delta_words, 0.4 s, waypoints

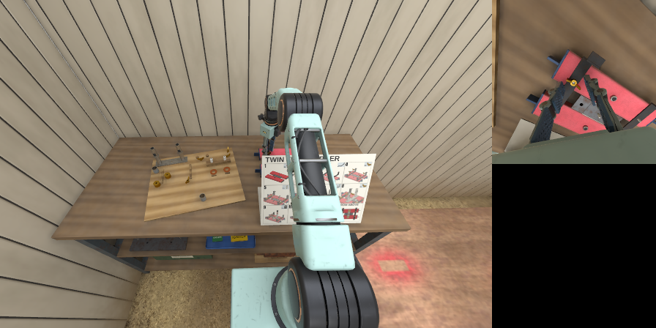R 120 672 694, 1 100 0, 66 -1 75, 46. Base. Head -2 48. Camera 729, 0 75 66, 100 0 0

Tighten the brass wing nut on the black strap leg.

R right 0 ccw 37 B500500500
